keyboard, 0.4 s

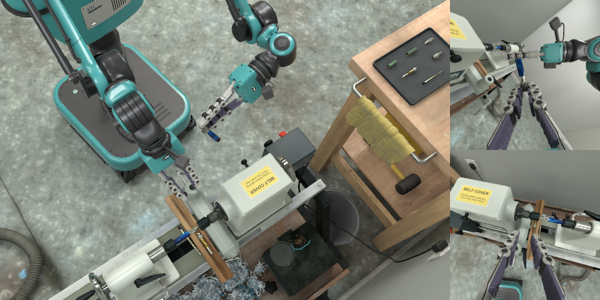R -33 1011 344, 40 86 -31, -78 14 -62, 26. L 7 967 493, -70 26 -66, -44 -89 11, 11. Camera 1198, 5 91 40, 100 -5 0

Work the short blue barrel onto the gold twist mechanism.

R> d13 f69 s37 k3 e2 j4 L> x11
